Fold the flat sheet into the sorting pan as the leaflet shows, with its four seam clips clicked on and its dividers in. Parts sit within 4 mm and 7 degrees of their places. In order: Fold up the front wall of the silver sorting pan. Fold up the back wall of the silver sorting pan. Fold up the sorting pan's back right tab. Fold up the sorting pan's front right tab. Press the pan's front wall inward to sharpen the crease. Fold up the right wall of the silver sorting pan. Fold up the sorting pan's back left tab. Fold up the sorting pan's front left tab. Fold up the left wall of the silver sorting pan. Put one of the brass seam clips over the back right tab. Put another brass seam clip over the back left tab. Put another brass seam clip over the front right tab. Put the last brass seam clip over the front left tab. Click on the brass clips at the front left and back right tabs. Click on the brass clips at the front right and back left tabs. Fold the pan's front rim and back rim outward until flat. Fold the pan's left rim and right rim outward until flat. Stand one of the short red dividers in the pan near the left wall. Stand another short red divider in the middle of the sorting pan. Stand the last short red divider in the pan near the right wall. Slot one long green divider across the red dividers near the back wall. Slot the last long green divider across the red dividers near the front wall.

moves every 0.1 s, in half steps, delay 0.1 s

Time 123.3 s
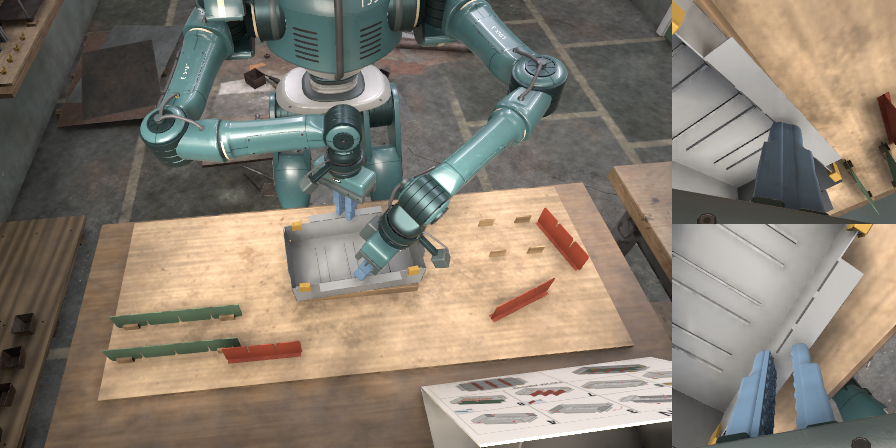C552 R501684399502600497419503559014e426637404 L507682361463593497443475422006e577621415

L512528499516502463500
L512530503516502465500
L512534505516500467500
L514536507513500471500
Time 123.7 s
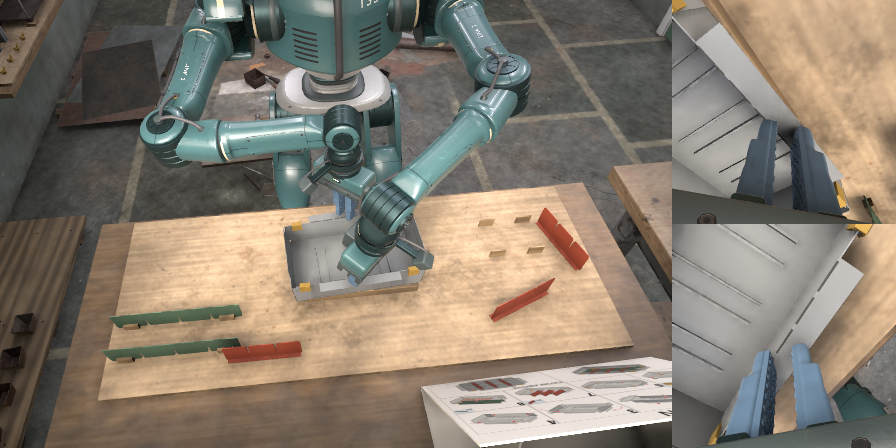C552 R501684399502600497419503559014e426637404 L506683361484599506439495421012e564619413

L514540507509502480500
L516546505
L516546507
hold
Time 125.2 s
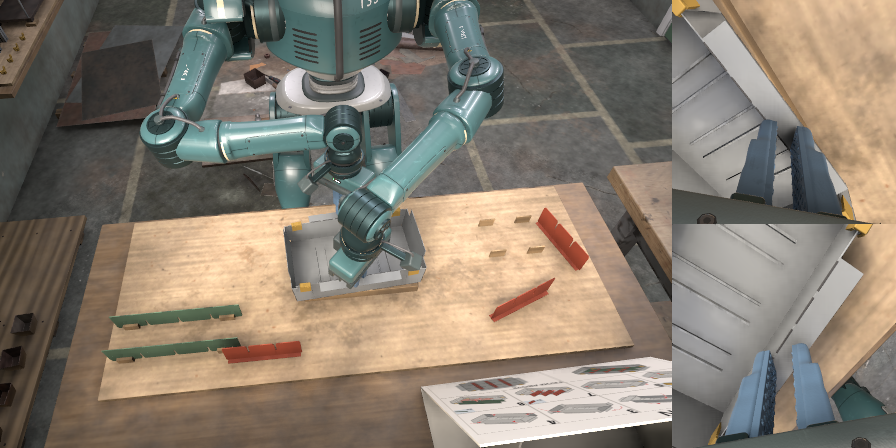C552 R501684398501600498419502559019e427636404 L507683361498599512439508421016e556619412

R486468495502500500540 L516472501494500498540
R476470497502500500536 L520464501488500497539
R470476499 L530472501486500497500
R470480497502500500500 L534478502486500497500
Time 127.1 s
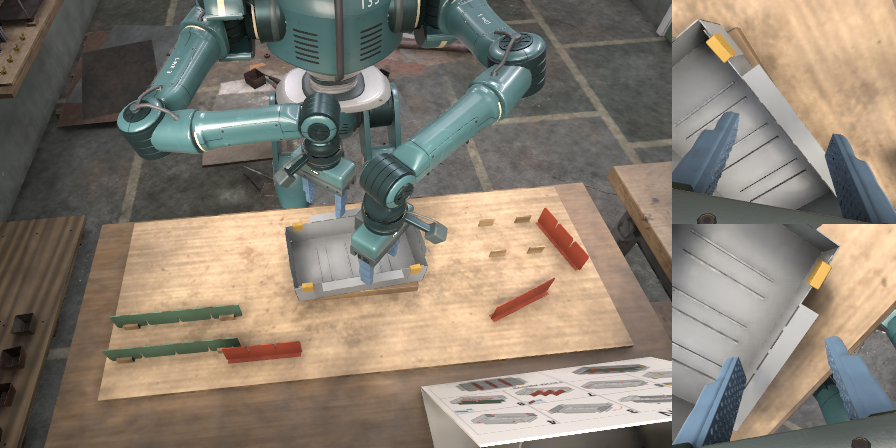C552 R491675396501600501417500555054e418632405 L516674362500600498439499421063e570610415

R475502469500470496500 L535500518500512500500e539488512
R478502467500468496500 L539500530498524502500
R477502469498468496500 L532500536498532504500
R477500469498468496500 L530502539500536504500
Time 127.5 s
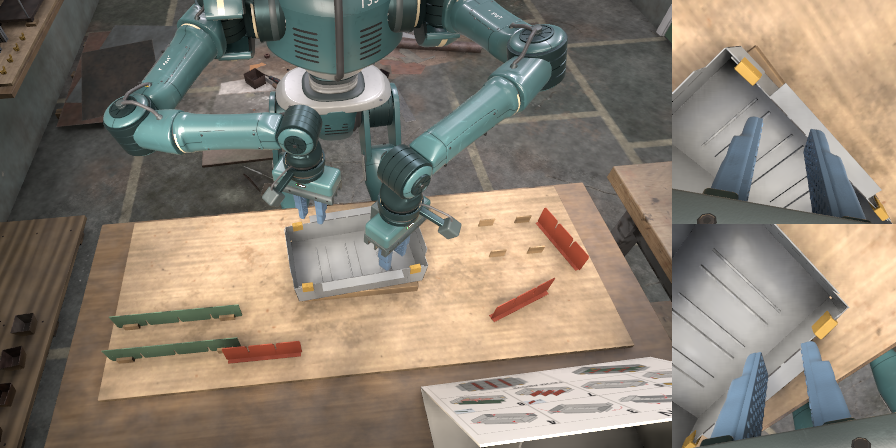C552 R485675389504600501406504535026e412631407 L523674367499600497429497430027e578608417

R478500467500468496500 L528500539498536506500
R478500467500468496500 L528500539498536506500
R477500469498468496500 L528500539500536504500
R475500469498468496500 L528502539500536504500
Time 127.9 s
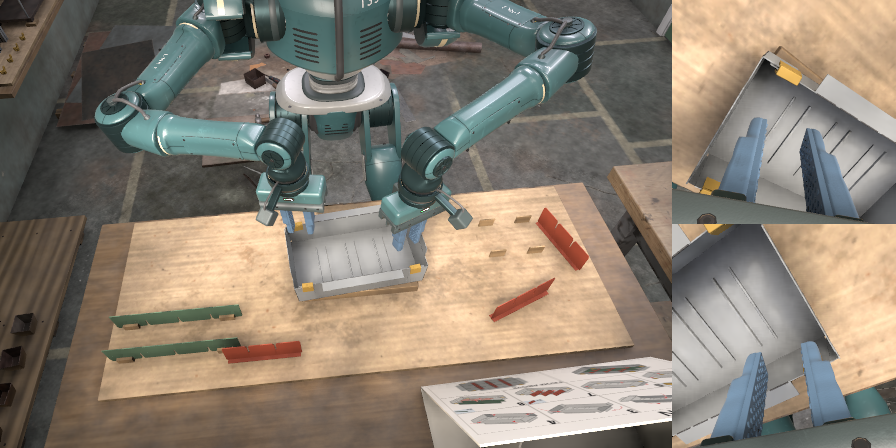C552 R479675381508600502401508507026e407631409 L530674376494600497411493455026e593609424

R475502469498468496500 L528502539498536504500
R479502469498470496500 L528502537498534504500
R481500473500472498500 L524500533500530502500
R489500483500484498500 L513500521500518502500
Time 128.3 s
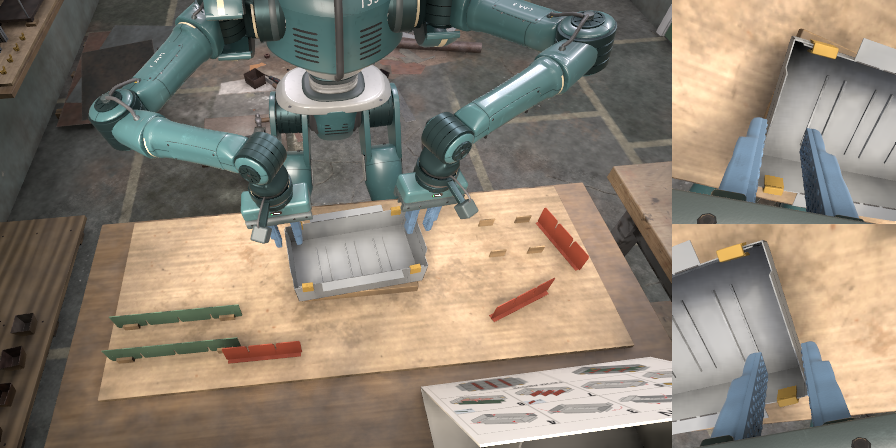C552 R475675375510599503401511487026e405631410 L536674384491599497403490477026e600610429

L504500506
hold
hold
hold
hold
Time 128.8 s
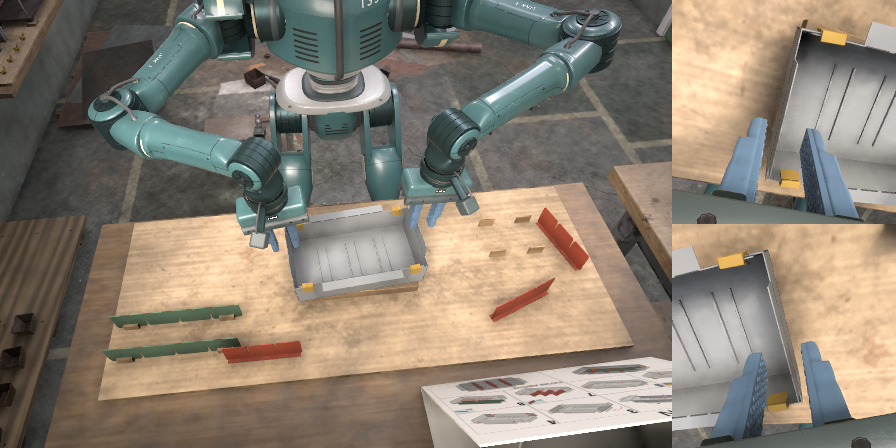C552 R474675374511599503402511483026e404631410 L537674385490599497402489482026e603610431

R502498502500498500500
hold
hold
hold
L498512500500500500490
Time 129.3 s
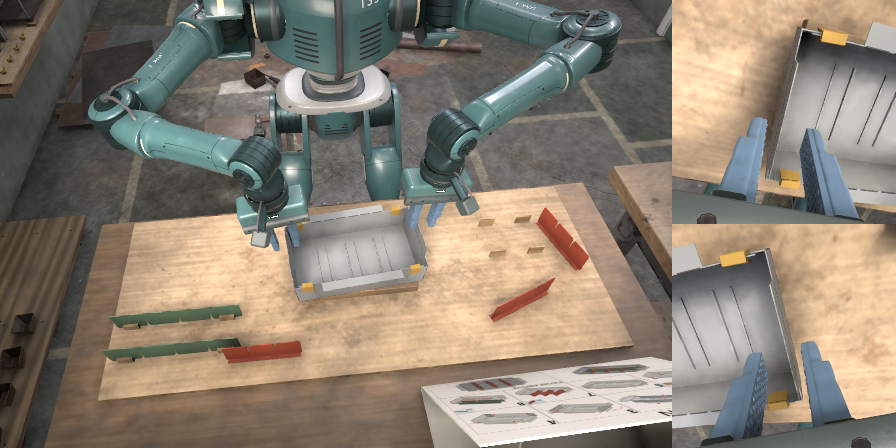C552 R474675374511599503402511482026e405631410 L537674385490599497402489482026e603610431

R500502500500500500490 L498524502
R502516500 L498528500
R502532500 L498526500e496506496
R502538500498500502500 L498526500e496506496
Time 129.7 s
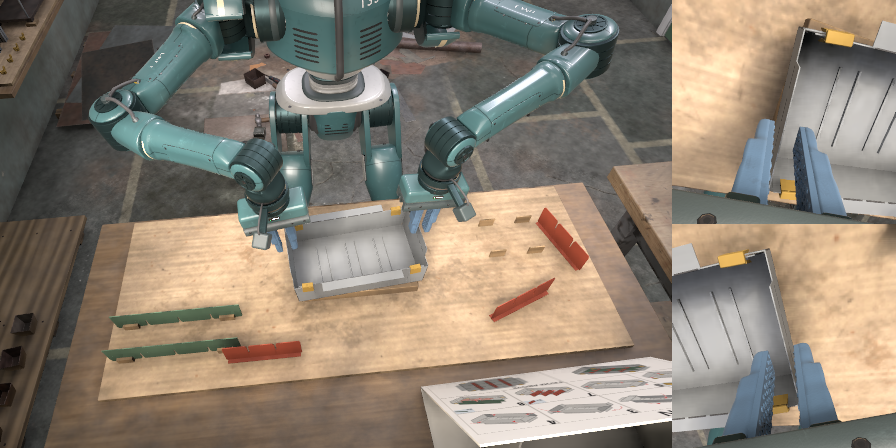C552 R474679374511599503402511482016e405632410 L536680385490599497402489482016e602612430

R504534500498500502484 L498524500500500500484e496508496
R504520502 L498514500
L498504500
R502502502
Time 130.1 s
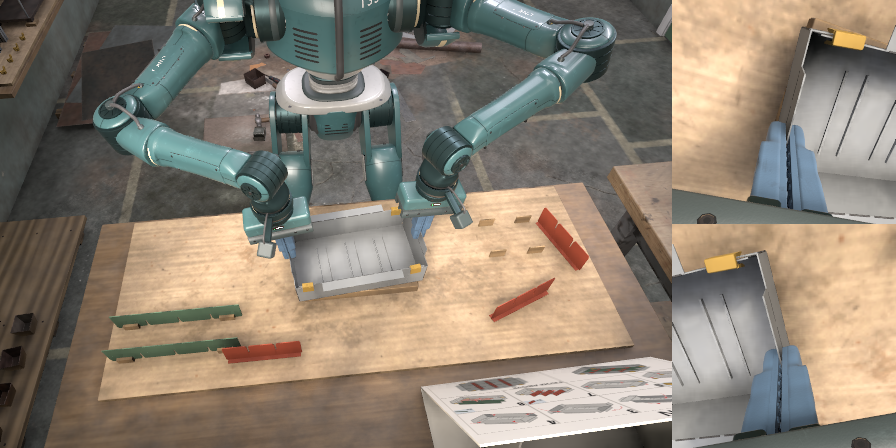C552 R475683374510599502402510482000e405634411 L536683385490599498402490482000e602613429

R502502500500500496500 L498500500498500502500
R502502500503500484500 L498500500495500516500
R502502502507500470500 L498500500493500530500
R504504502508500464500 L498500500492500536500
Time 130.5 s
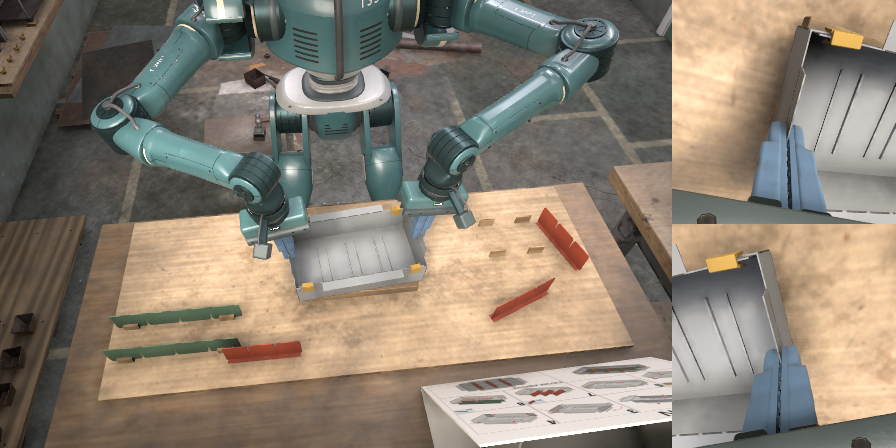C552 R475683374521598504404521482000e401636413 L536683385479598495404479482000e606616433

R504504502508500462500 L496500498492500538500
R504504502508500462500 L496500498490500538500
R506504502508500462500 L496500498490500538500
R508504502510500460500 L496500498492500538500
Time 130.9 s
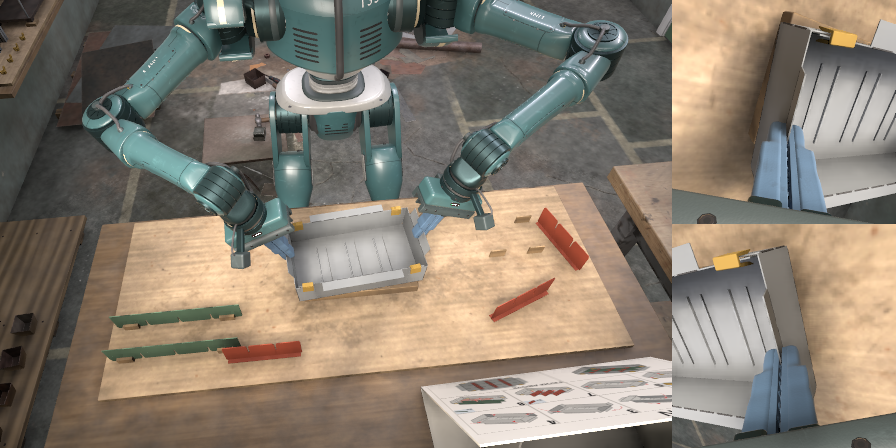C552 R474683374543590508411543484000e396640418 L536683385457590491412456484000e613621440

R508504504510498460500 L496500498492500538500
R506504504508498460500 L496502500490500538500
R506504504510498460500 L496502500492500540500
R508504504510498460500 L494502500492500538500
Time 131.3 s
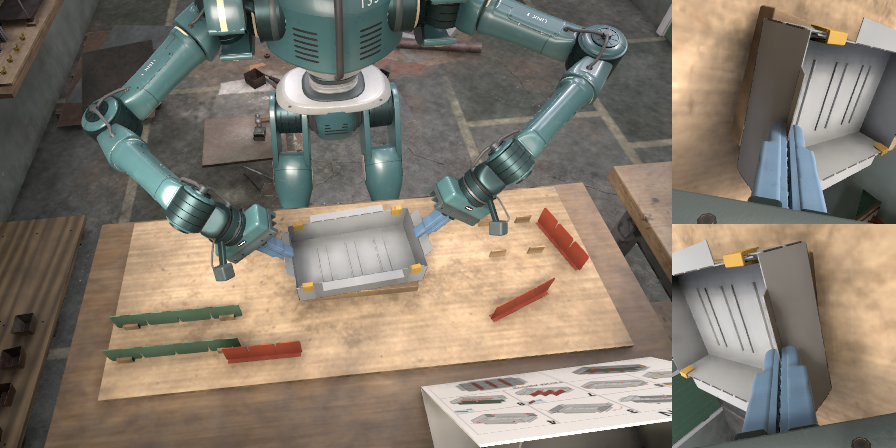C552 R474683374569572513430570487000e390647425 L537683385431571486430430487000e620630451

R508504504508498464522 L494502500492500534522
R506502504505498476500 L494502498495500522500
R504502502
hold
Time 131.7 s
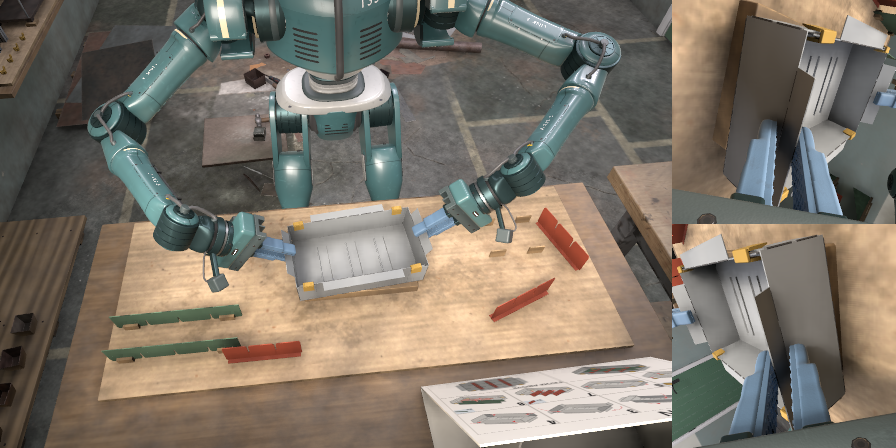C552 R475684374580558515443581489020e390651428 L536683385421559484442419490021e621635454

hold
hold
hold
hold
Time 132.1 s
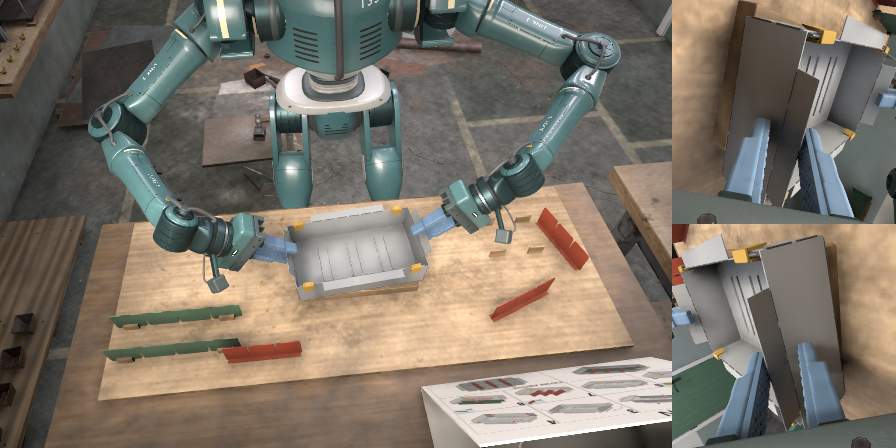C552 R475684374580558516443581489022e390651428 L536683385421559484442419490022e621635454

R498498500500500502500 L504498502
R488490497500500506500 L514488503500500494500
R476480495497502512497 L524480503503500488497
R476478495499506520500 L522478503507496482500e506464500
R484480497503510524500 L516480503513490481500
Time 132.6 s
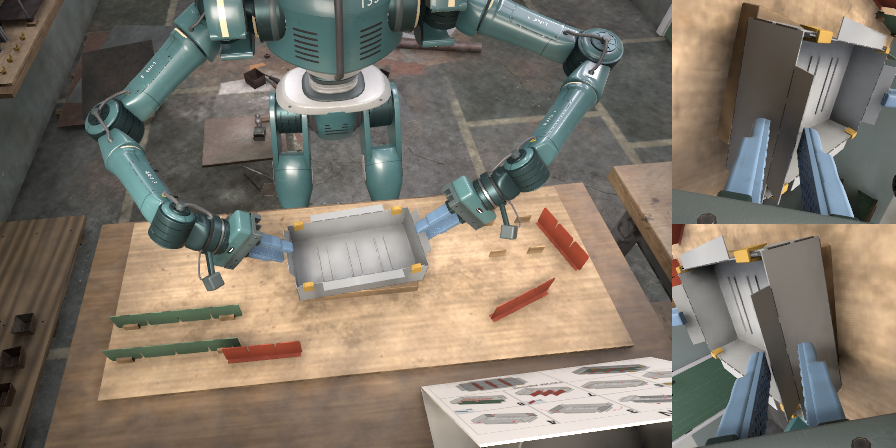C552 R471681373576564514437577489019e388647427 L539681386425564485437423488019e623631455

R492484498507514526500 L508484500517486479500
R500488498509516530500 L500490500521484477500
R502492500511518531500 L496490500521482475500
R504492500511520529500 L496490500519482477500
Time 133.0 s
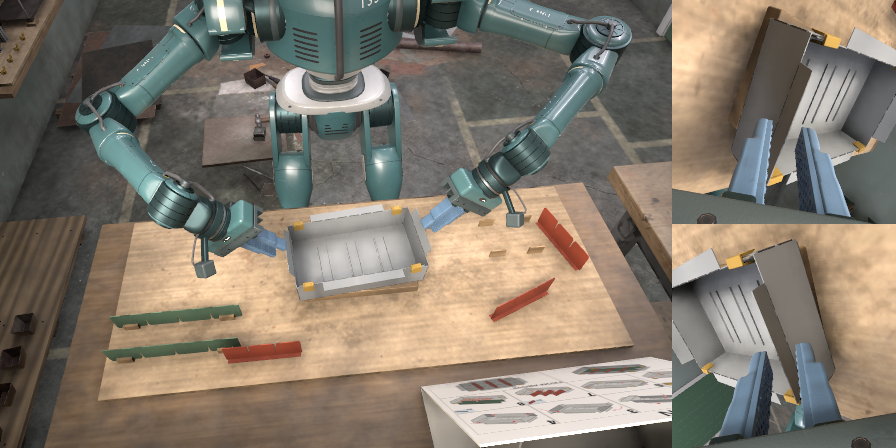C552 R471677373562578511422562501019e389642424 L541677386438578486428437471019e621624451

R504494500509522528500 L494494500519478477500
R506496500507524526500 L492496498517476479500
R508498500505526524500 L492498498515474479500
R510498500505526524500 L492500500515474479500
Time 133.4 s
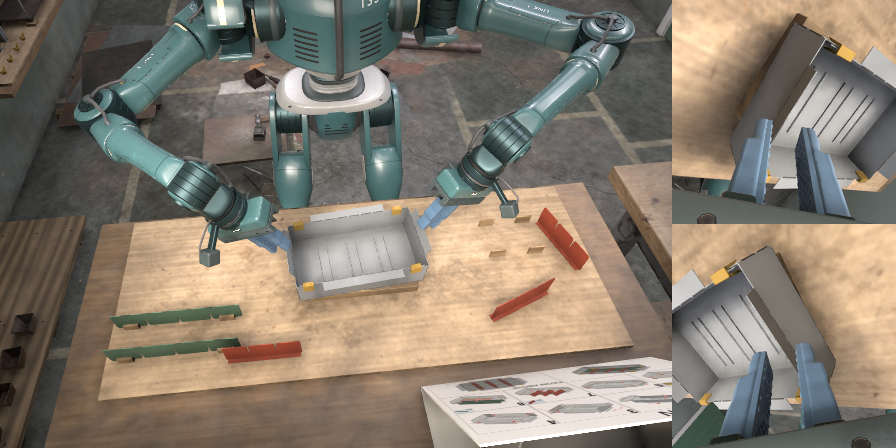C552 R471676373546588507413544520019e392637419 L539676386455588488425455451019e616618444

R508498500505526524500 L492500498515474481500
R508498500505528524500 L492500498513472481500e471470469
R508498502505528524500 L490498500513472479500
R508498502505526524500 L490498500513474479500
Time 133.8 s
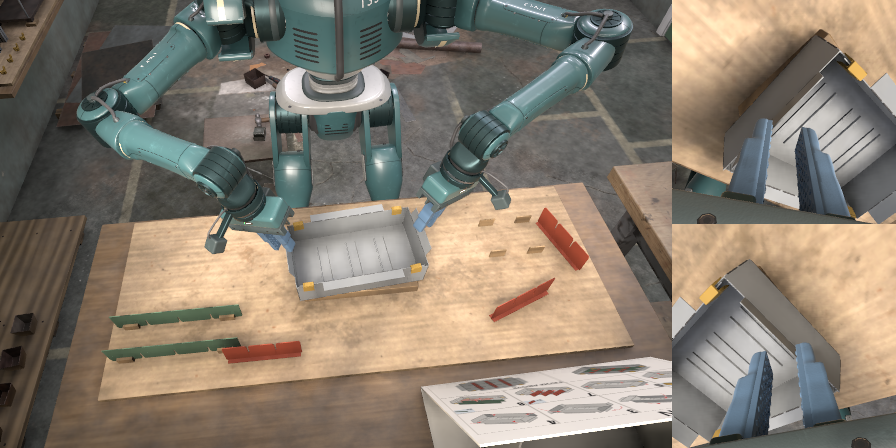C552 R474676374530595503412527540019e398634415 L537676385472595490432473432019e610612437

R508498502505526524500 L492500500515474481500
R508498502503524524500 L494498500513474483500
R504498500501516514500 L496498500507484488500
R500500500 L498498500502496496500
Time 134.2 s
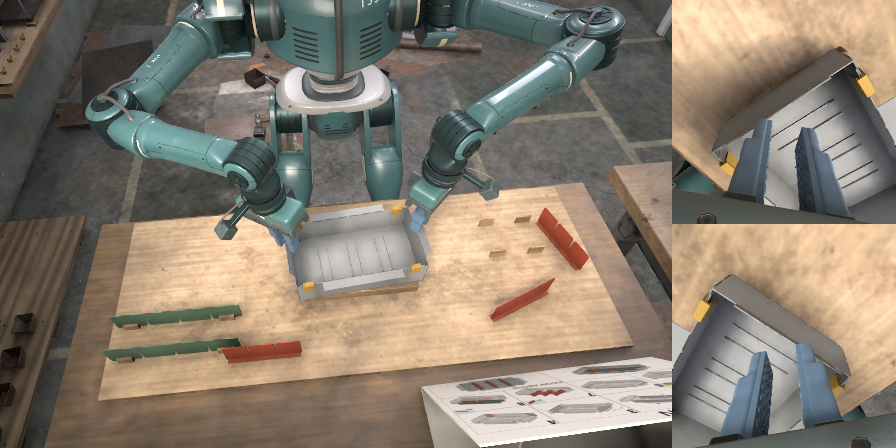C552 R475676374513599502418510556019e404631410 L536675385487599496444489418019e603609431

R500500500500500500500
hold
L500502500
R506510502500500504500 L500512500
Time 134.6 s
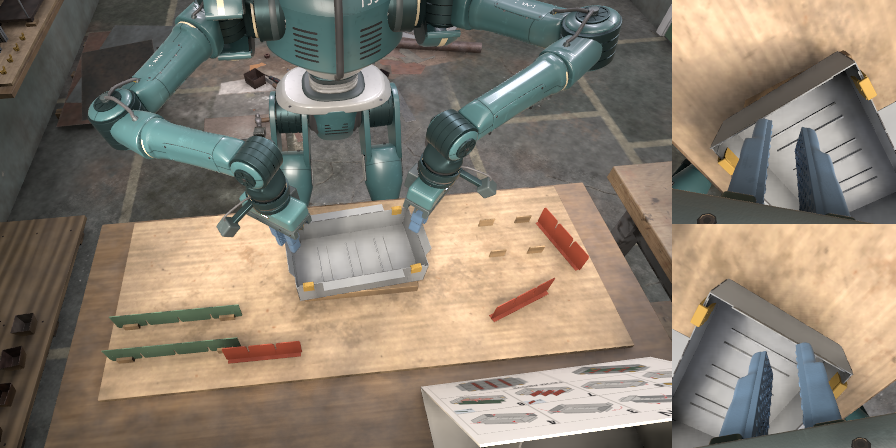C552 R475676374513599502418509557019e404631410 L536675385488599496444490418019e603609431

R510520502500500508500 L502520502
R508522502500500508500 L502520502
R502518502 L500518502
R500518502 L498522504
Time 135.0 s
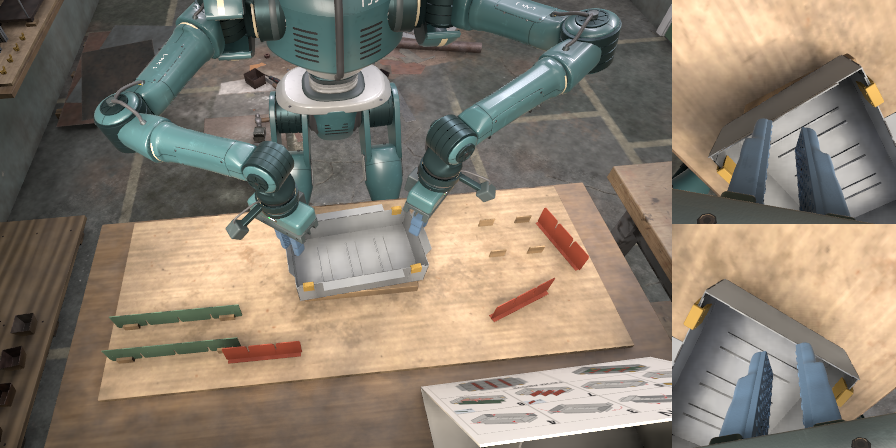C552 R477679374508600502418506557019e407632409 L536678385488599496444489418019e603610430

R500524502 L498528504
R498530502 L500532504
R496532502 L504536504
R492536502 L506538506
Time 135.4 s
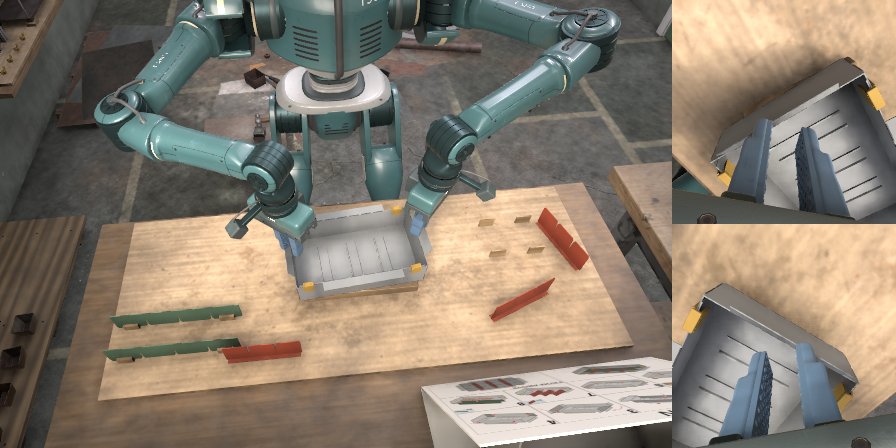C552 R476680374507600500418506557019e407632409 L537679386489599495444489418019e603611431

R492538502 L506538506
R494540502 L502540506
R498540504 L498538506
R502540506502500496500 L496536506
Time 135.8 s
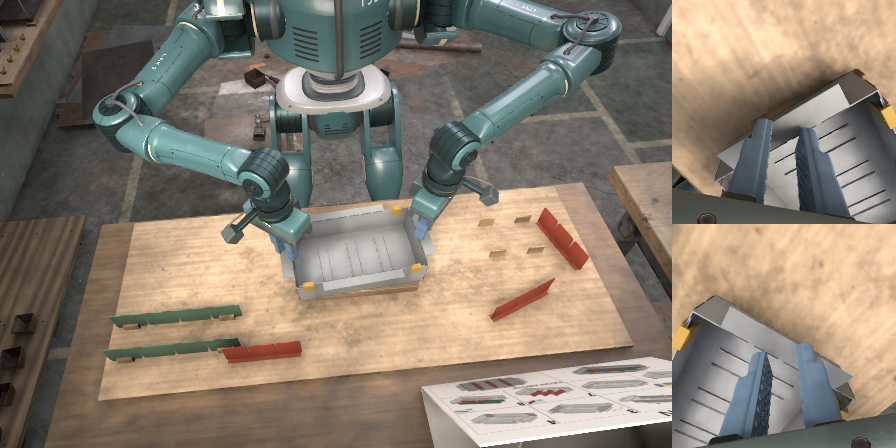C552 R473684374507600501418505557019e405634410 L539683386489599495444490418019e604613431

R504536506 L496532506502500502500
R502538506 L498540506
R502544506 L498544508
L498546508
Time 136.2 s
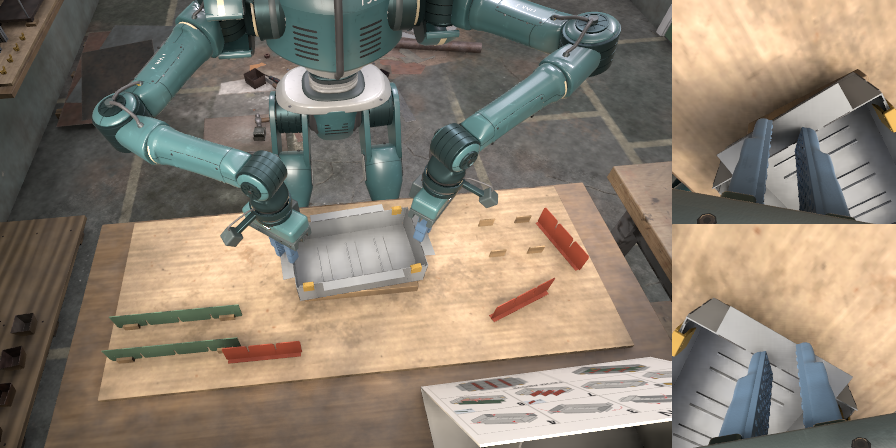C552 R474684374509600499418508557019e405634411 L539684386487599494444488418019e605613432

hold
R500544506
hold
hold
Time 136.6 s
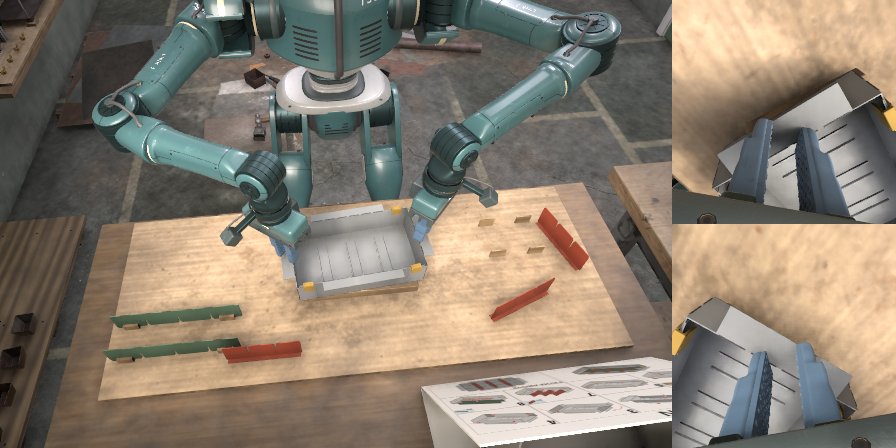C552 R474685374510600499418508557019e404634411 L538684386487599493444487418019e605613432

hold
hold
hold
hold
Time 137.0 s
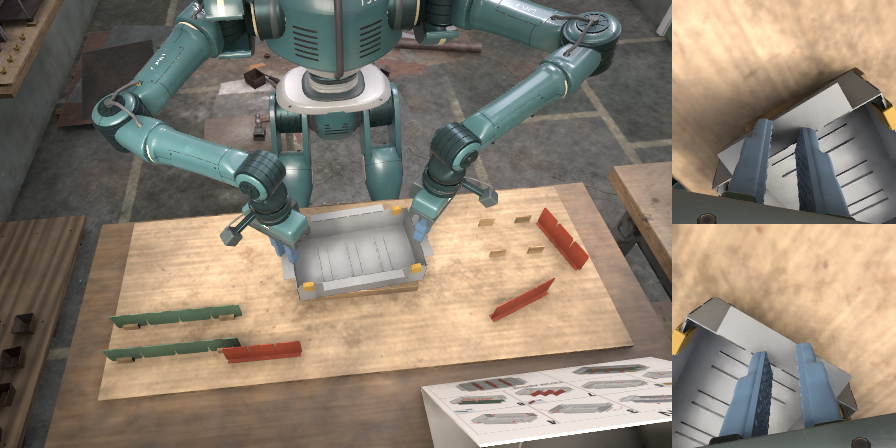C552 R474685374510600499418509557019e404635411 L538684386487599493444486418019e605613432

R500540506 L500542508
R500522504 L500524506e492498494
R502502504e506490494 L500502504
R500480508504500506500 L498482508506502492500
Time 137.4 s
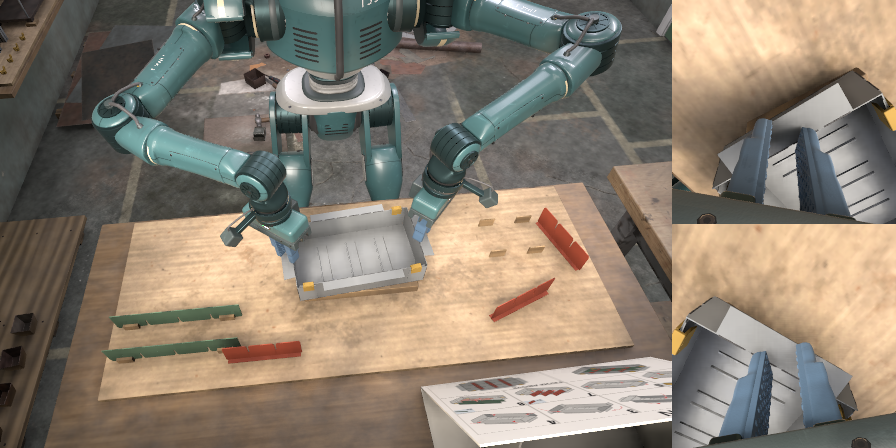C552 R474684374509600501418507557019e404634411 L538684386487599495444489418019e605612432

R497462512500500508500 L497462512505502488500
R493456516498500510500 L499456516505500484500
R493464518500500510500 L501464518505500482500
R495482512500500508500 L501482512503500488500
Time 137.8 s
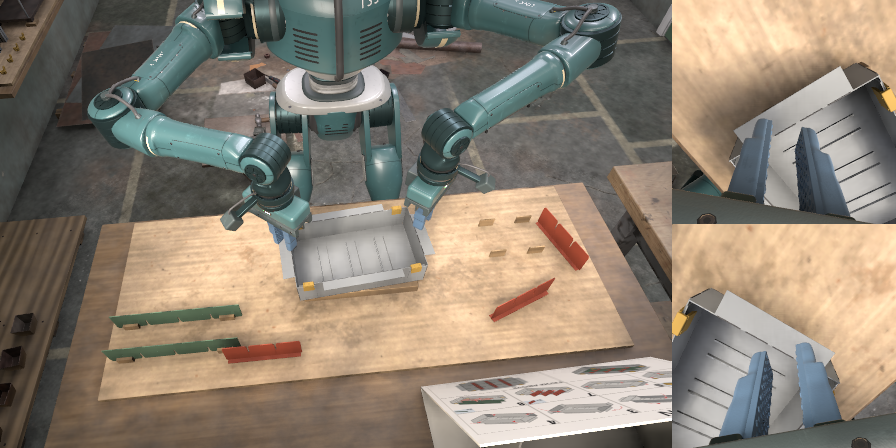C552 R473677377503600500418502557019e405630410 L538676389497600498443496418019e602608431

R498496504 L500496504
hold
L500502500
hold
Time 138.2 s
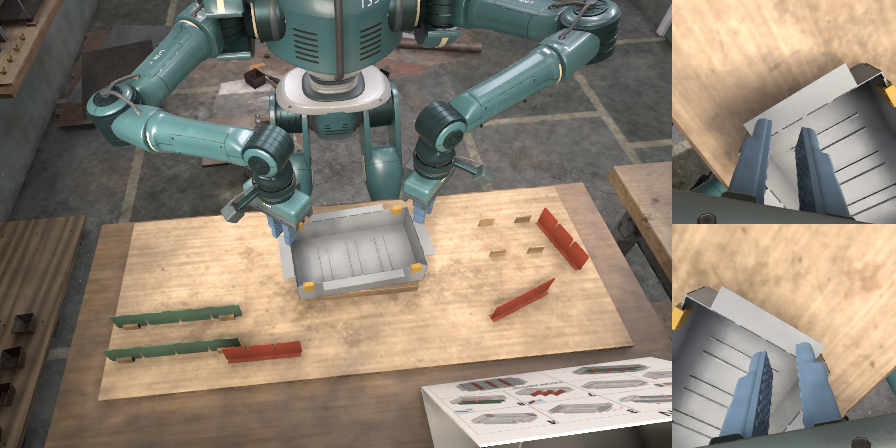C552 R473675378500600500418500557019e405628410 L538674390500600499443499418019e601605430

hold
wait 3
R495504482500514500540 L532502500500508498540
R488504463500526500540 L566504499500516498540
R488506459500532500539 L586506500500520500536
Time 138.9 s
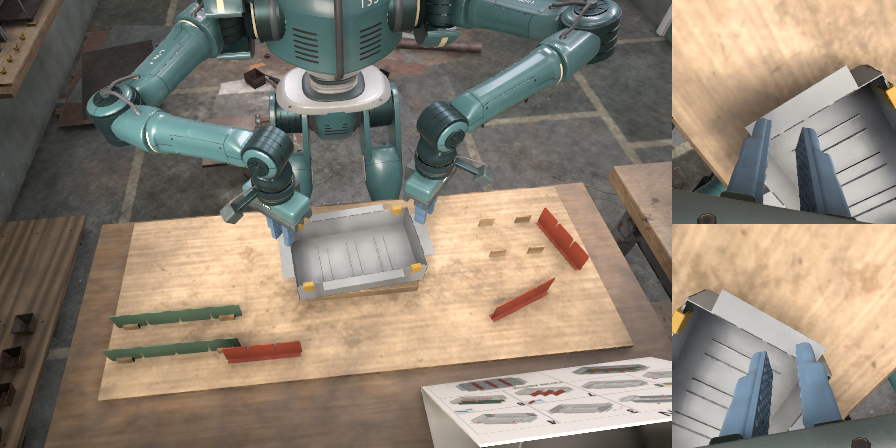C552 R472676375500600500422500563025e406628409 L543675390501600499440499420029e605606434

R488506459500534500500 L596506501500522500500
R488506457500534500500 L600506499500522500500e549506556
R488506457498532500500 L600508499500524500500
R488506457498532500500 L600508499500524498500
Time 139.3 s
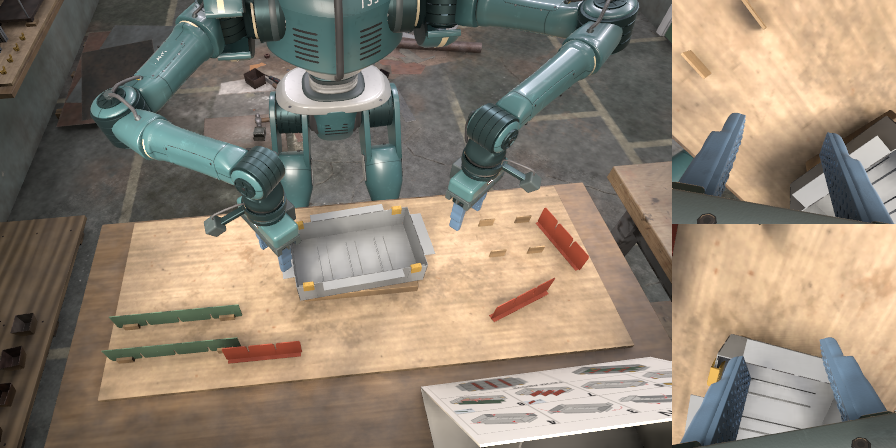C552 R469677367500600501438500578057e408628409 L562676390500600499429499430060e614608443

R486504457498534500500 L602508501500524498500
R488504457500534500500 L602508501500524498500
R488506457500532500500 L600508499500522498500
R486506457498532500500 L598506499500522498500
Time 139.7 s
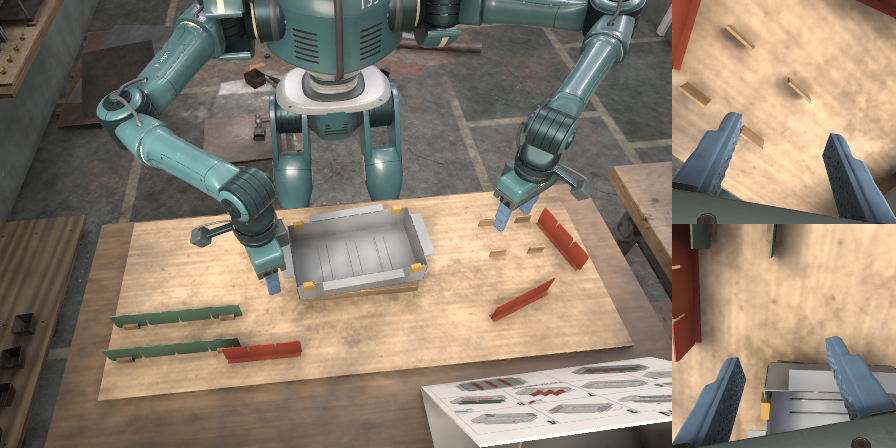C552 R466678356500600501463500593060e412628407 L587677390500600498416500446060e623612457

R486506459498532500500 L596506499500524498500e514502533
R488504461498532500500 L580506500500520498500e509504520
R490504463498528500500 L556504499500514500500e505504512
R493504478500516500500 L530502501
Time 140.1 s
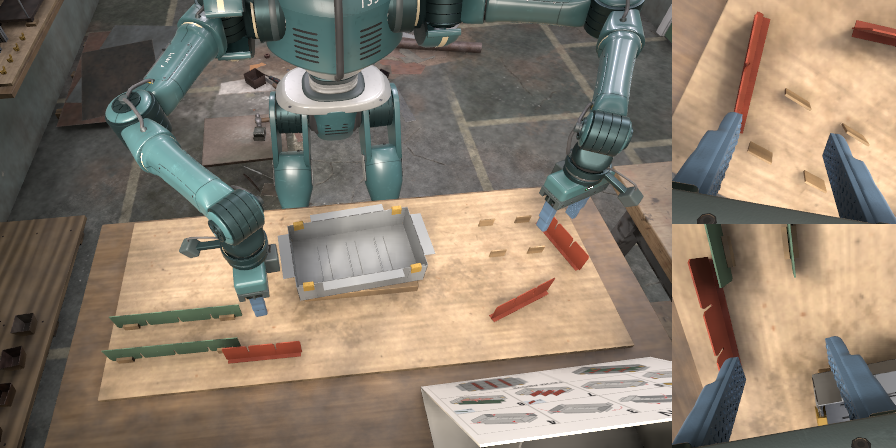C552 R463679348500600500487500599060e416628405 L606679389501600499408500460060e626614462

hold
R500500500 L500500500500500498500
hold
hold
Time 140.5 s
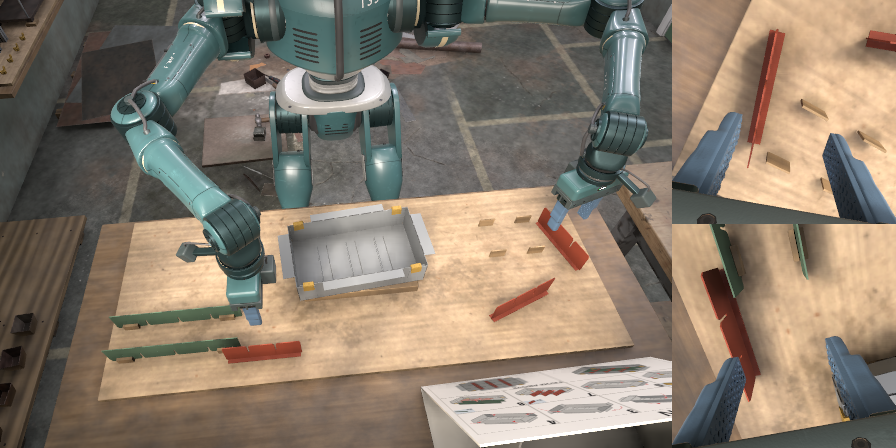C552 R462679346500600500491500600060e417628405 L608679389501600499408500461060e626614462

hold
R500498500
hold
hold
hold
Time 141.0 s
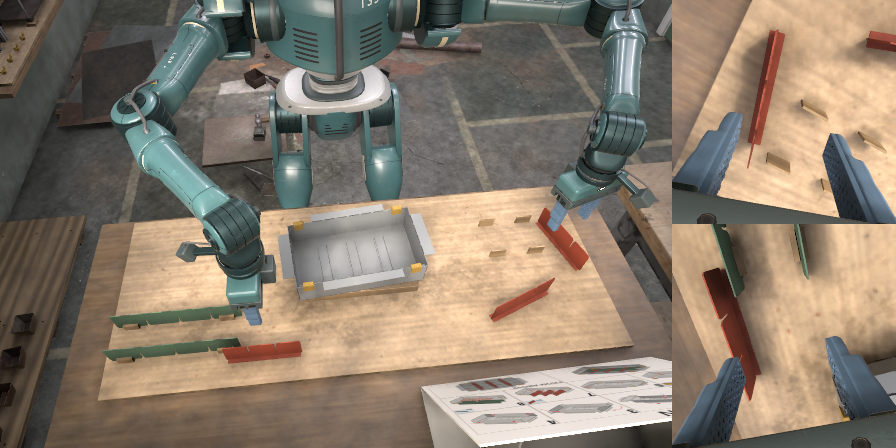C552 R462679346500600500491500600060e417628405 L608679389501600499408500461060e626614462

L510520504500500500472
L522540511500502500466
L523548513
L518546509
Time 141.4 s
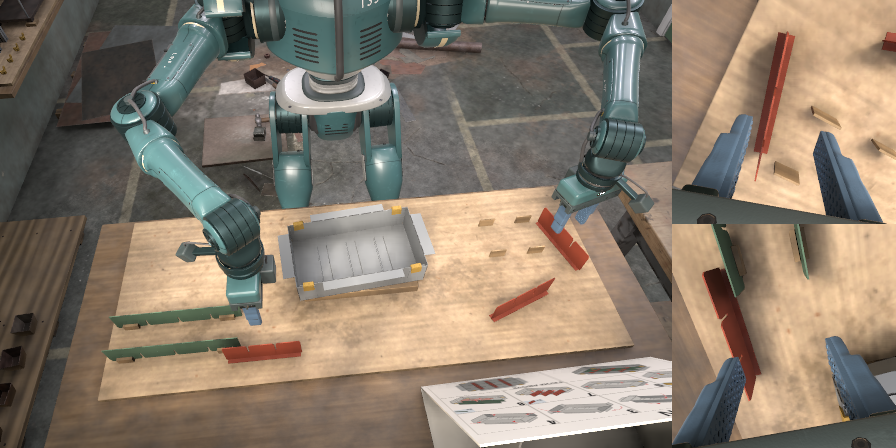C552 R462679346500600500491500600060e417628405 L611684391501600499407501462042e626615463

L510540504
L504534502
L500532502
L500530500
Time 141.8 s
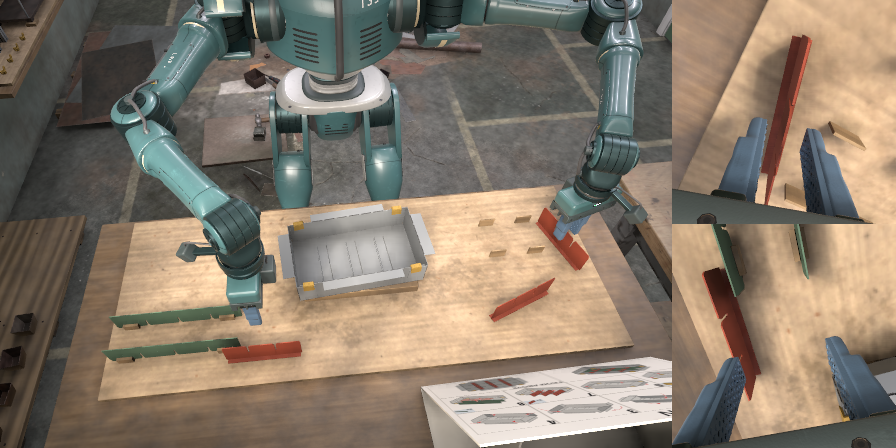C552 R462679346500600500491500600060e417628405 L613693392501600499407500462026e627618464

L500518500
hold
L500500500
L500500500500500500474
hold
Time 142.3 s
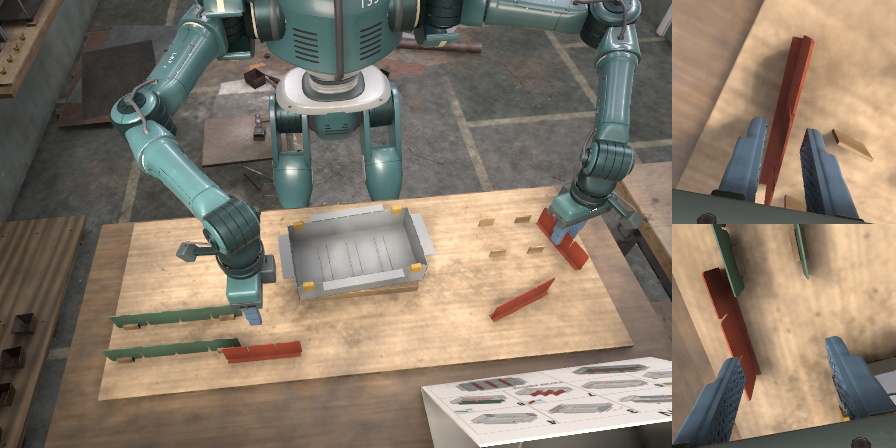C552 R462679346500600500491500600060e417628405 L613696392501600499407501462026e627619463

hold
hold
hold
hold
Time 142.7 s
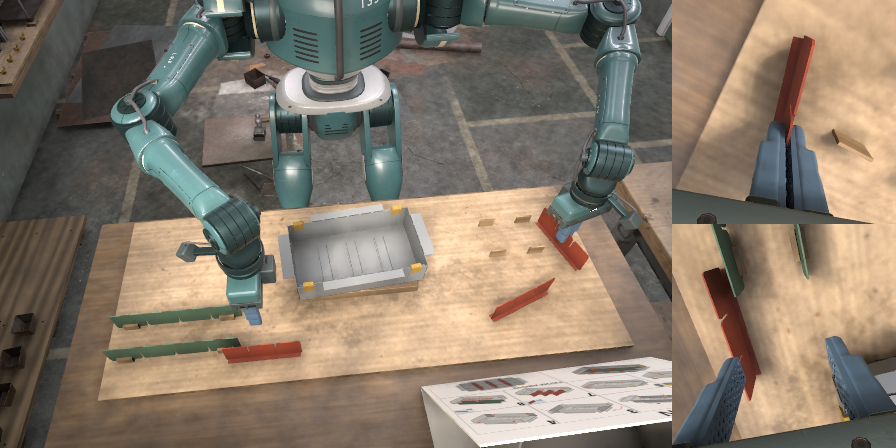C552 R462679346500600500491500600060e417628405 L613696392501600499407501462001e627619463

hold
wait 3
L496476500
L486452497500502500500
L460440494500504500500
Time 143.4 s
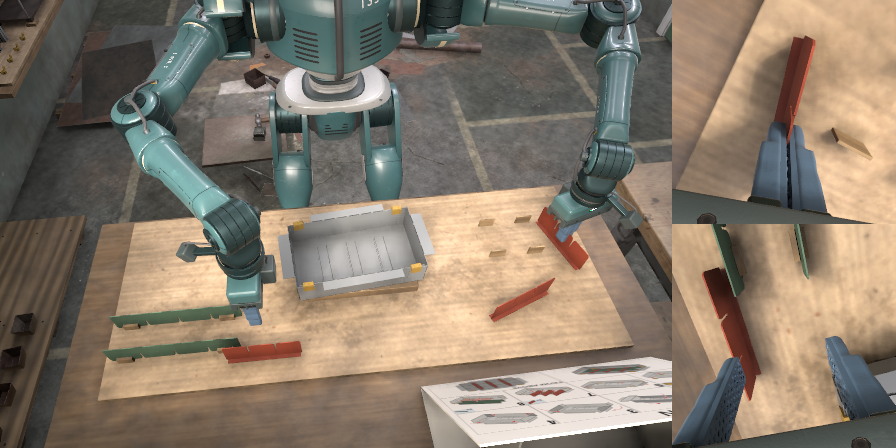C552 R462679346500600500491500600060e417628405 L612693392501600499407500462000e627618464

L434438493500504500500
L418436492500504500500e489474477
L414436490502504500500e485468471
L410444490502506500500e480472461
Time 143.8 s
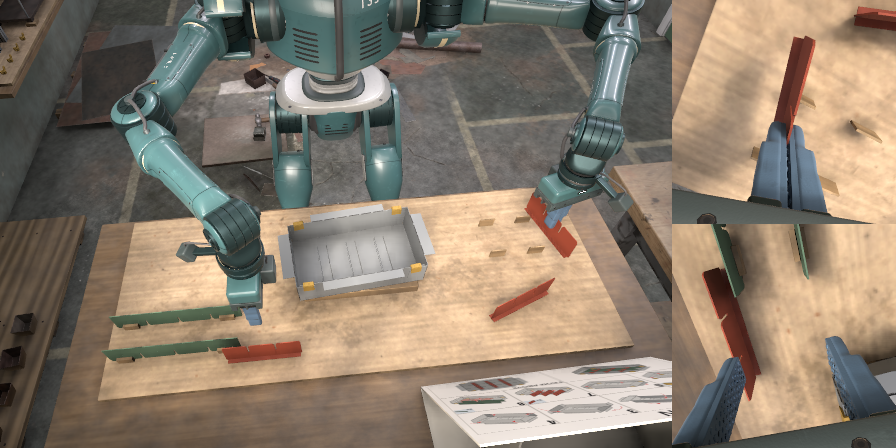C552 R462679346500600500491500600060e417628405 L597679390501600498406501465000e624612459

L406454490500508500500e476476457
L400468491500508502500e468478448
L396480489500506502500e464480446
L394490489500508500500e457484440
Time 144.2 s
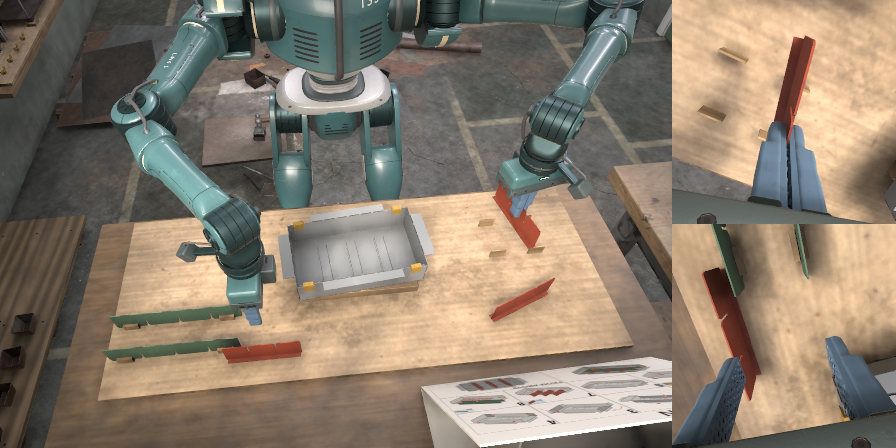C552 R462679346500600500491500600060e417628405 L576670388501600499404501471000e618607448

L394498489500508500500e451486438
L394504489500508502500e447488439
L396506489500506502500
L400508489500506500500
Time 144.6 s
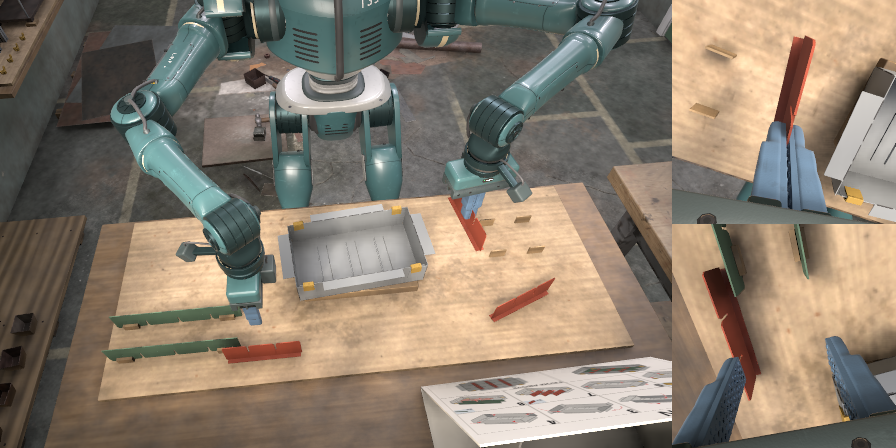C552 R462679346500600500491500600060e417628405 L552669386501600499403501476000e606605435

L402510491500506500500
L404514491
L408514490500504502500
L420514492
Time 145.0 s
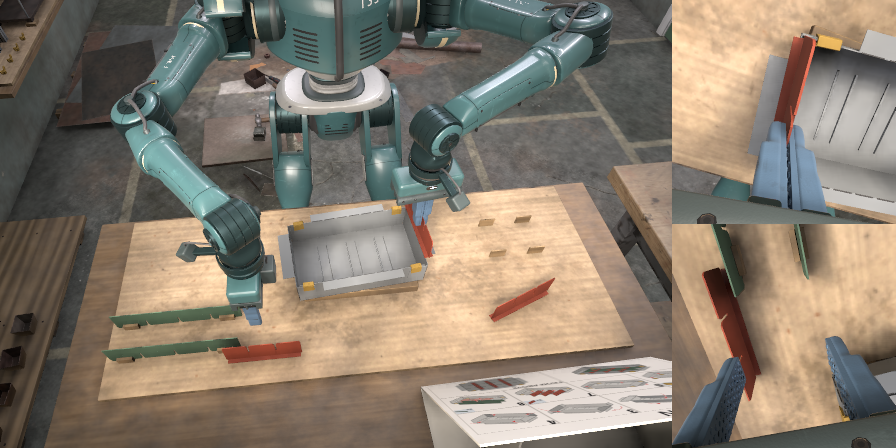C552 R462679346500600500491500600060e417628405 L531672384501600499402501479000e591606423

L440510493
L468506496e471496487
L490502500
hold
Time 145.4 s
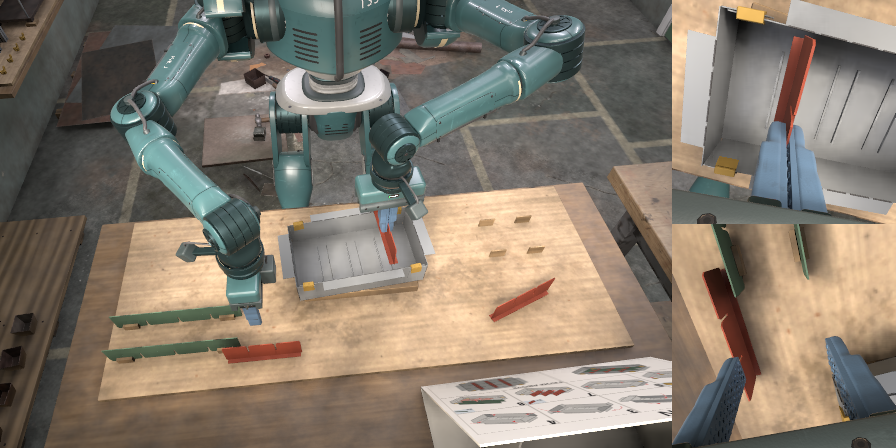C552 R462679346500600500491500600060e417628405 L520674383501600499402501480000e584606420

L502500500500502500500
hold
hold
R499512482500500500472 L500512500508500502500
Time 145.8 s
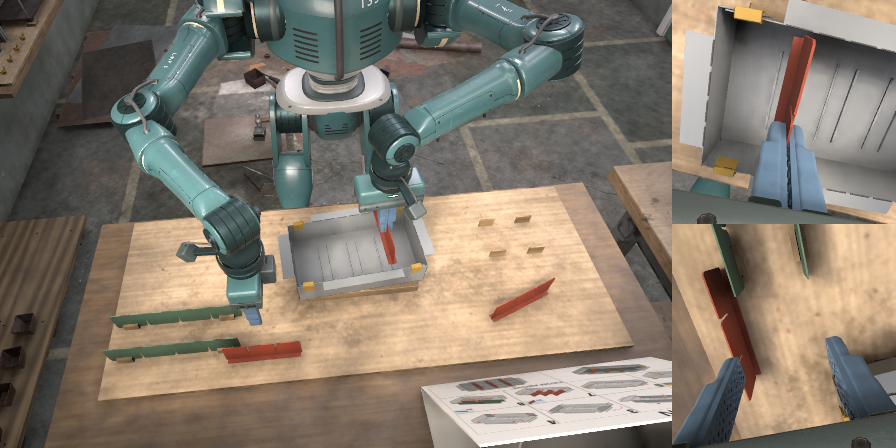C552 R462679346500600500491500600060e417628405 L520674383501600499402501481000e584606420

R498524464 L502522500514500505500
R500532452 L502518494
R500532450500500500476 L502510490
R500532460 L502512494494500498500
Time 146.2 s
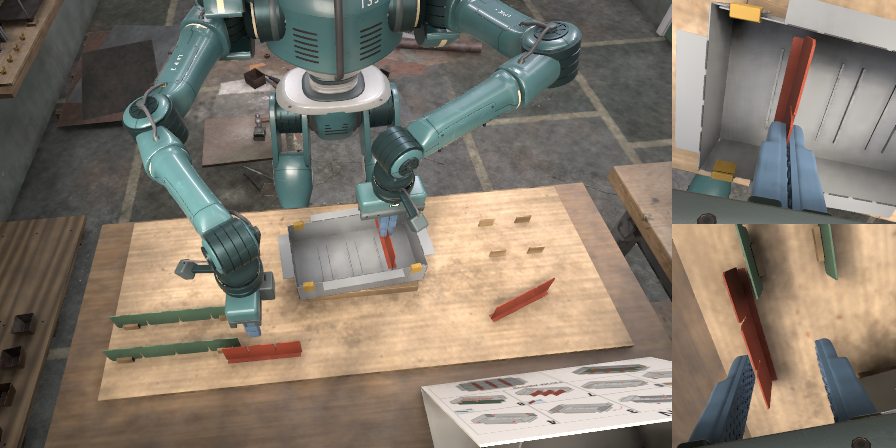C552 R462685337500600500491500600036e428629403 L520677382499600505402500481000e583609419

R499534470498498500500 L500516500490500498500
R499534484 L500524504492500500500
R500532494 L500532504494500500500
R500530498 L500536504
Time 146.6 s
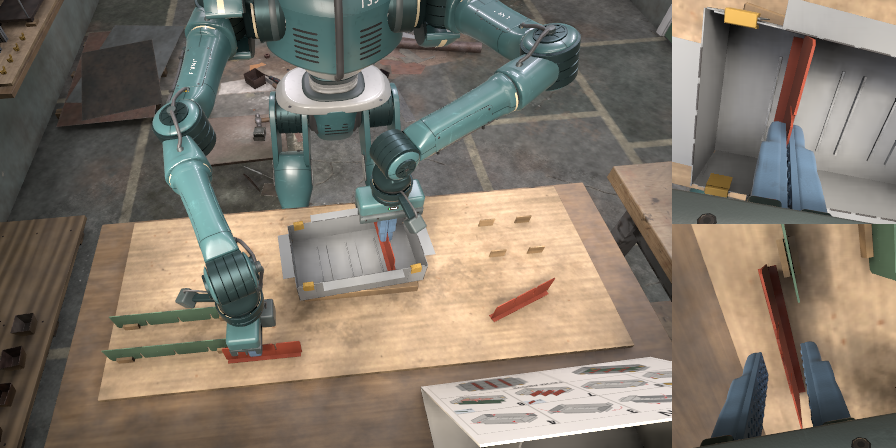C552 R462692332501600500490500600026e435632402 L521682382500600500402500481000e584611419

R500526500500500500474 L500538502
R500516500 L500530502
L500520500
L498518500
